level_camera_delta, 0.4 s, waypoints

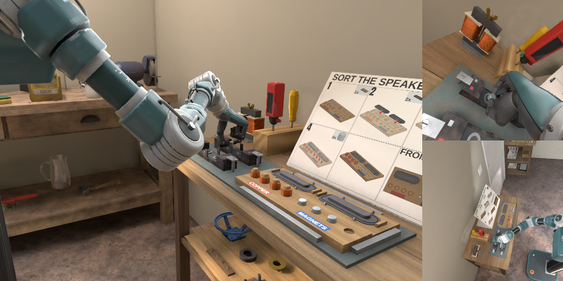R 68 304 969, 0 100 1, 88 -1 48, 4, tips 18 33 106, 18 59 109, 7 45 63, -10 43 56, -22 42 51. Base. Camera 334, 0 28 96, 100 0 0

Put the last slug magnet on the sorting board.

R512462468501500501496t500509495i503488492m500500500r500500500l501499501 B500500500
